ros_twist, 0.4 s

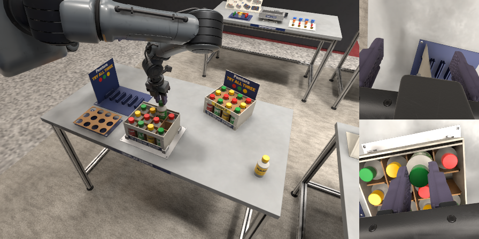R 399 -186 193, 23 6 -97, 26 -97 0, 27. L 576 392 284, 7 0 -100, 32 -95 2, 94. Base. Camera -164 -766 826, 56 46 -68, 64 -77 1

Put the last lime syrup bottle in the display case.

right_twist: {linear: {x: -0.002, y: 0.001, z: -0.139}, angular: {x: 0.00, y: 0.00, z: 0.00}}
right_gripper: {position: 0.000}
left_twist: {linear: {x: 0.000, y: 0.000, z: 0.000}, angular: {x: 0.00, y: 0.00, z: 0.00}}
left_gripper: {position: 0.094}
cmd_vel: {linear: {x: 0.000, y: 0.000}, angular: {z: 0.000}}
